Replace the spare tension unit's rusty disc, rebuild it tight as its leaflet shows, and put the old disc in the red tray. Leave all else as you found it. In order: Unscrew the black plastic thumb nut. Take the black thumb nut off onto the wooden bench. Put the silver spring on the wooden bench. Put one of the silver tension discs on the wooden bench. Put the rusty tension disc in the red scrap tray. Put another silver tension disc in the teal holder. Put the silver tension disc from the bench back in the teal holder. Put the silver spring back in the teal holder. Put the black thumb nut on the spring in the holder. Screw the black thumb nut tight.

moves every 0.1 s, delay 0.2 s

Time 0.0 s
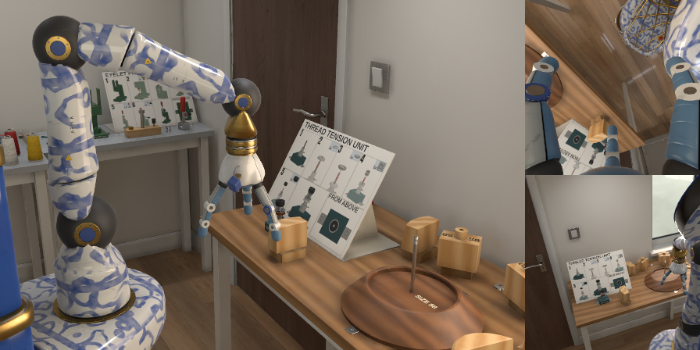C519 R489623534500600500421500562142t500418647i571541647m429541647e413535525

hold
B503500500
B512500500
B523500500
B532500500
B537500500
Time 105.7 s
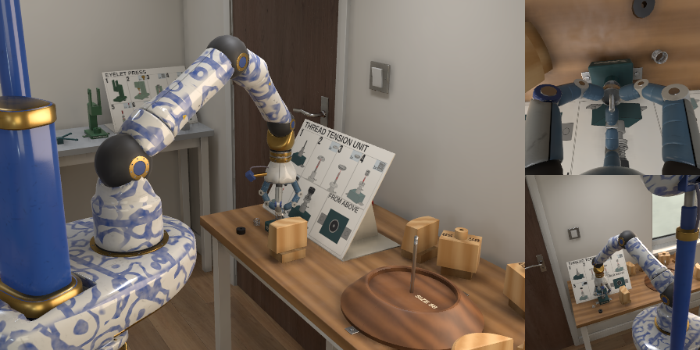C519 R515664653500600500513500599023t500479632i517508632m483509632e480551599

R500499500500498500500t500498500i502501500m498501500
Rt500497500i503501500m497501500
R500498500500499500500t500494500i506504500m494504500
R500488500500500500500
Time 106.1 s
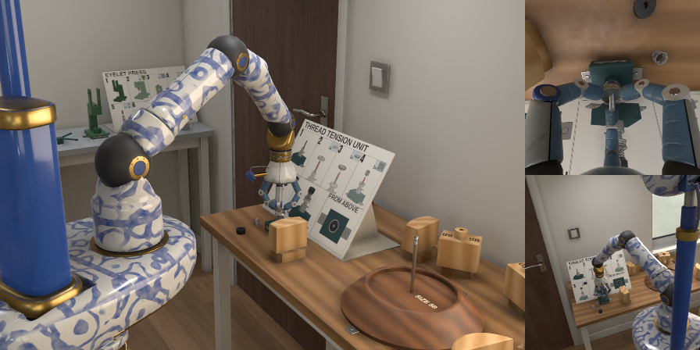C519 R515664653500600500511500599024t500479632i517509632m482509632e481551599

R499477501500501500500
R493474506500502500500m499501501
R485477512500502500500t500500501
R475488522
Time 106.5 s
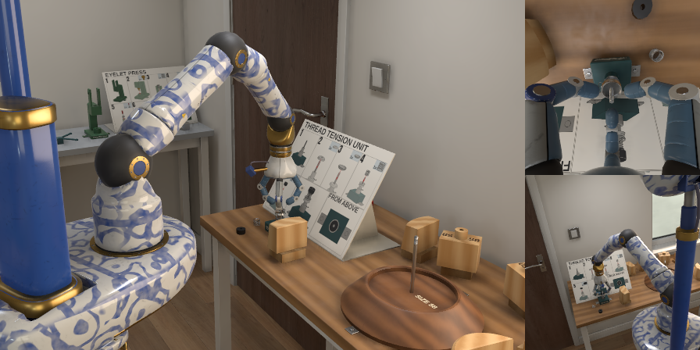C519 R515659653500600500511500599037t500473632i523513632m477513632e479548598

R468501528
R470517526
R478527519m500501500
R488534510
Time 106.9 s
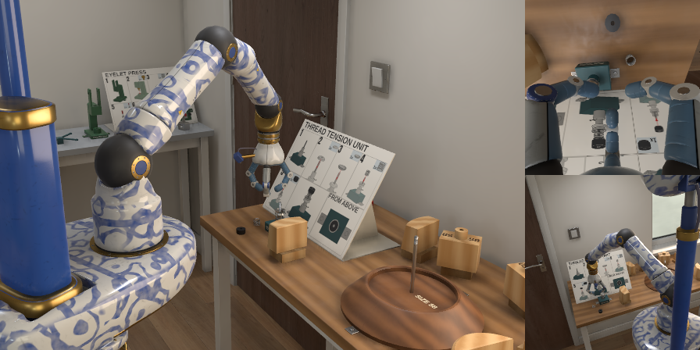C519 R505653662500600500513500599037t500473633i523513632m477513633e473546602

R495536504
R499532501
R500523499
R500513499
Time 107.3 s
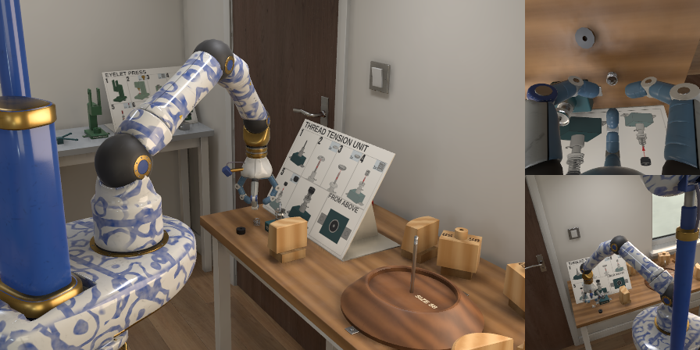C519 R499667668500600500513500599038t500473633i523513632m477514633e473555609

hold
hold
hold
hold
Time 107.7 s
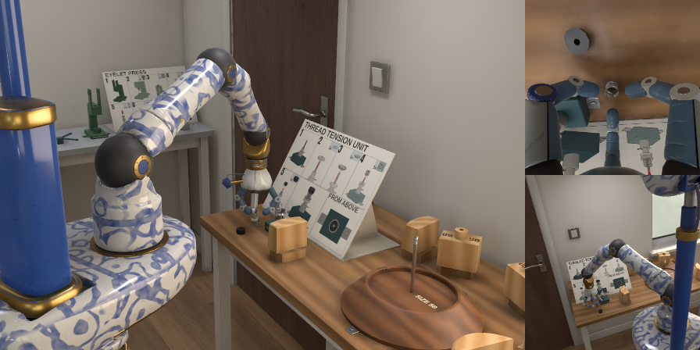C519 R499674668500600500513500599038t500473633i523513632m477514633e473559611

R501505499t500503500i498499501m502498500
R501511499t500502499i498499500m503498499
R501513499t500504498i495498498m505497497
R500511500t500500499i499500499m501499499
R500506500t500502500i497498499m503498499
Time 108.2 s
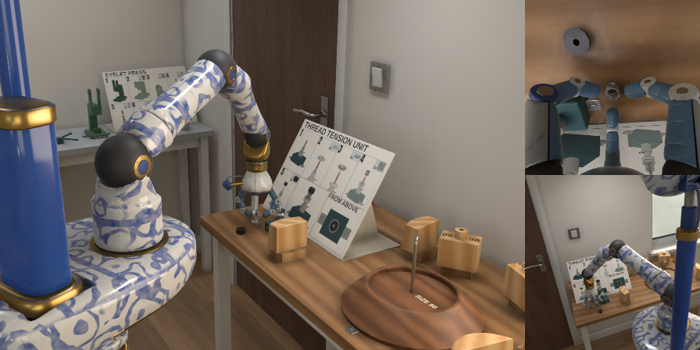C519 R499676667500600500513500599034t500475633i522512633m478513633e474560611

Rt500499501i500500501m499500501
Rt500502499i497498499m503499499
Rt500500501i502501501m498501501
Rt500502501i499499501m501500501
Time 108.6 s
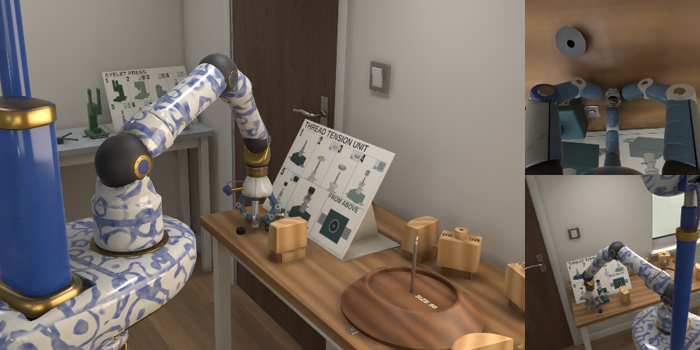C519 R499679667500600500513500599029t500476632i519511632m481511631e474562612

Rt500504501i497498501m503498501
Rt500505500
Rt500505500i496498500m504498500
Rt500504500i496498500m504498500
Rt500504500i496498500m504498500
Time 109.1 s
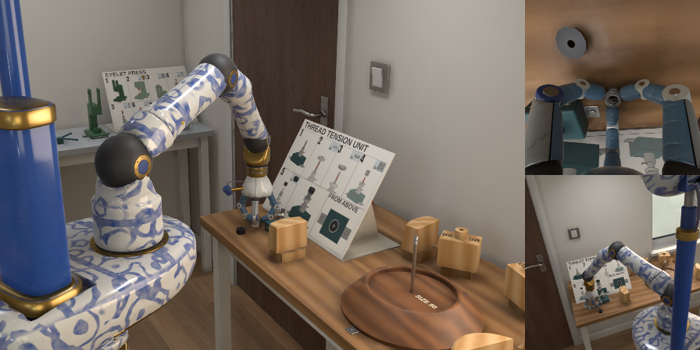C519 R499679667500600500513500599021t500481633i516509632m484509632e474562612

Rt500504500i496498500m504498500
Rt500501498i498499498m502499498
R500499500t500501498i497498497m503498497
R500492500
R500481500
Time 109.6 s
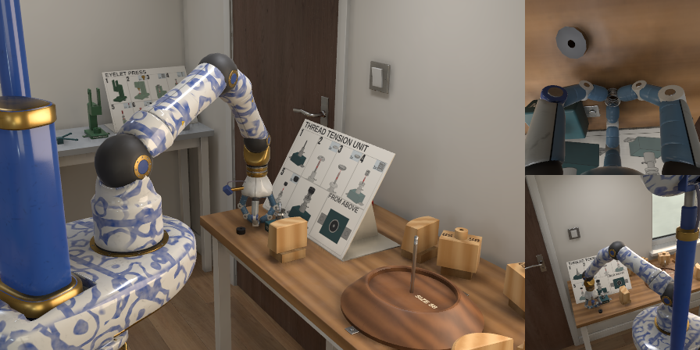C519 R499679667500600500513500599016t500484633i514508633m486508633e474562612

R500469500
R501461500
R504458496
R509458492
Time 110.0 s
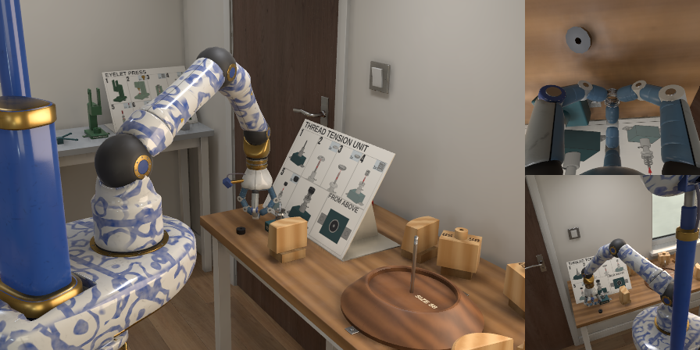C519 R499671667500600500513499599016t500484632i514507632m486508632e473557610

R519469483
R528481475
R531492473
R529500475
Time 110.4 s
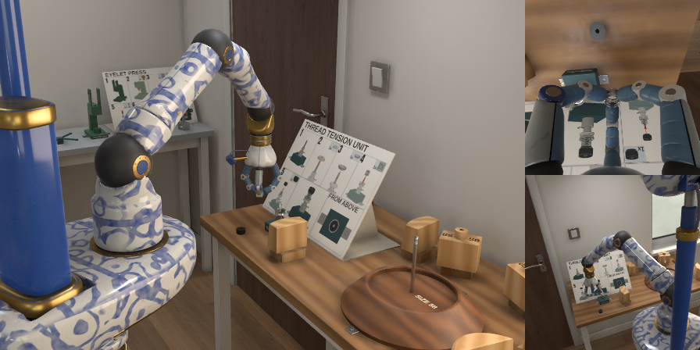C519 R503655663501600500513499599016t500484632i514507632m486508632e473547603

R518508484
R508513493
R502515498
R500515500
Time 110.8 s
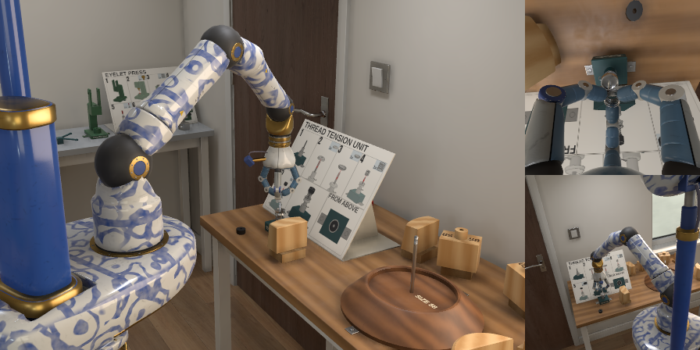C519 R514654653500600500513500599016t500484632i514507632m486508632e478546597

R500514500
R500513500
R500508499
hold
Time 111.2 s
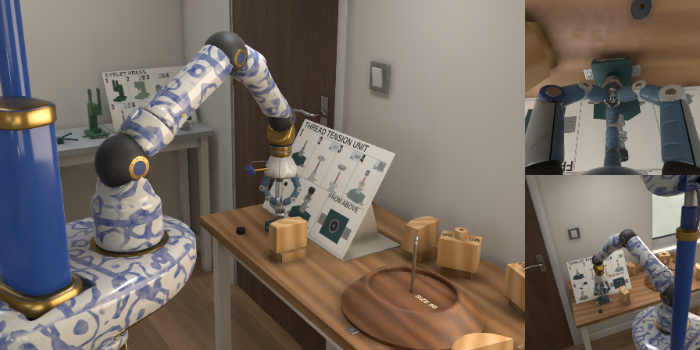C519 R515661653500600500513500599016t500484632i514507632m486508632e480549598

hold
hold
hold
R499500501
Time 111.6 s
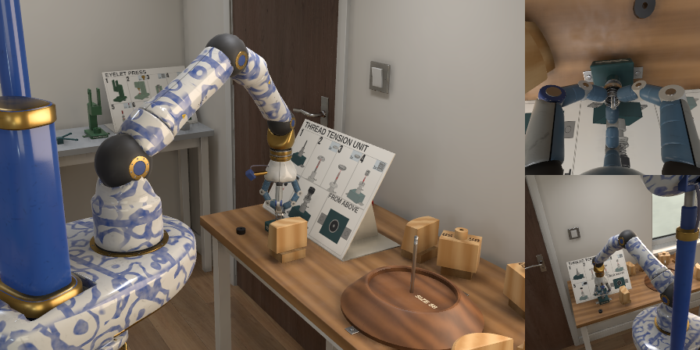C519 R515663652500600500513500599016t500484632i514507632m487508632e480550599

R499500502
hold
hold
hold
Rt500501499i499499499m501499499
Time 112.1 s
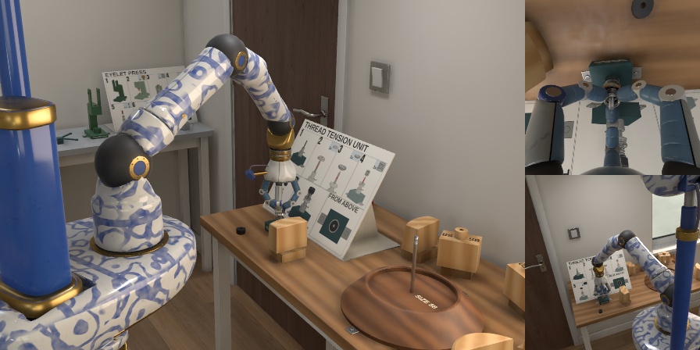C519 R515663653500600500513500599016t500484632i514507632m487508632e480550599

R500499500500499500500t500500499i499500500m501500500
Rt500499500i501501500m499501500
R500499500500498500500t500498500i502501500m498501500
Rt500497501i502501500m498501500
R500498500500499500500t500497500i503501500m497501500
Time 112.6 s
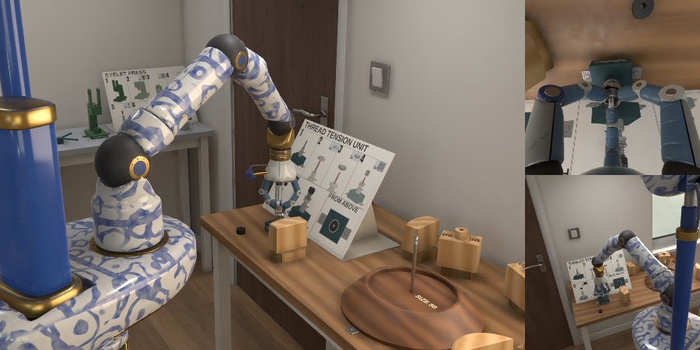C519 R515663653500600500512500599017t500483632i514508632m486508632e480550599

R500487500500500500500t500493500i507504500m493504500
R498476500500501500500
R484476499500500500500
R469481499500497501500
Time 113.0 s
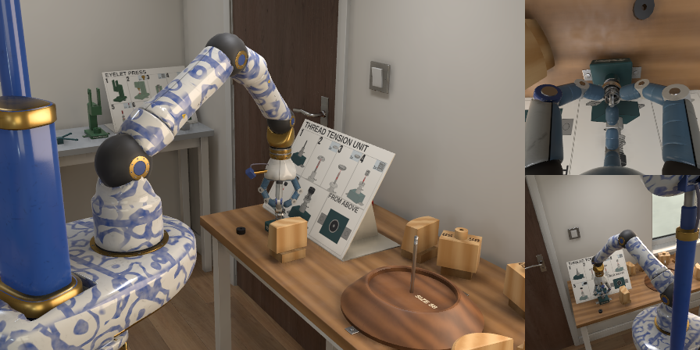C519 R515660653500600500510500599025t500479632i518510632m482510632e480549598

R457491499500493501500
R451501498499491500500i500501500
R455514498499492500500
R464525499500493500500
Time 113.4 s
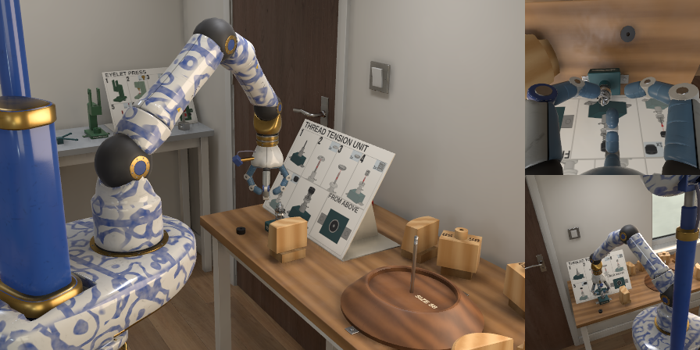C519 R503653653500600501506499600035t500474632i522512632m478512632e473540596

R479535499500496501500
R492538499
R498534499
R499525499
